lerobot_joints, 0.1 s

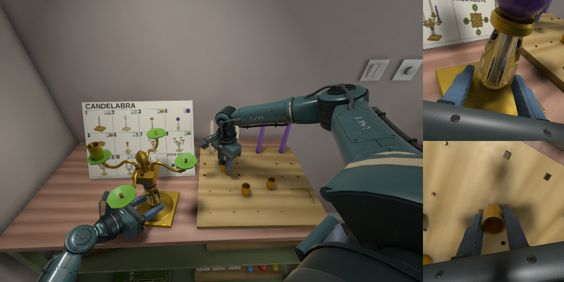R joints 86 58 -110 81 -89 67 -70, 491 -390 58, 0 0 -100, 100 7 0, 29. L joints 27 8 -43 74 83 -39 115, 502 -107 44, 28 -90 -33, -96 -29 0, 54. Torso joints 485. Base. Head -35 37. Camera 99 -50 567, 65 -46 -61, -58 -81 0
{"right_j1.pos": 86.2, "right_j2.pos": 58.0, "right_j3.pos": -109.5, "right_j4.pos": 81.5, "right_j5.pos": -88.8, "right_j6.pos": 67.2, "right_j7.pos": -70.2, "right_grip.pos": 26, "left_j1.pos": 27.0, "left_j2.pos": 8.1, "left_j3.pos": -43.3, "left_j4.pos": 74.2, "left_j5.pos": 82.8, "left_j6.pos": -39.2, "left_j7.pos": 114.6, "left_grip.pos": 49, "t1.pos": 485.1, "forward.pos": 0.0, "left.pos": 0.0, "turn_left.pos": 0.0, "pan.pos": -35.5, "tilt.pos": 37.3}

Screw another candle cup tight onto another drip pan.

{"right_j1.pos": 87.9, "right_j2.pos": 58.9, "right_j3.pos": -108.8, "right_j4.pos": 82.7, "right_j5.pos": -88.5, "right_j6.pos": 69.5, "right_j7.pos": -70.0, "right_grip.pos": 0, "left_j1.pos": 27.1, "left_j2.pos": 8.1, "left_j3.pos": -43.6, "left_j4.pos": 73.7, "left_j5.pos": 82.4, "left_j6.pos": -39.4, "left_j7.pos": 114.8, "left_grip.pos": 49, "t1.pos": 484.9, "forward.pos": 0.0, "left.pos": 0.0, "turn_left.pos": 0.0, "pan.pos": -35.4, "tilt.pos": 37.3}
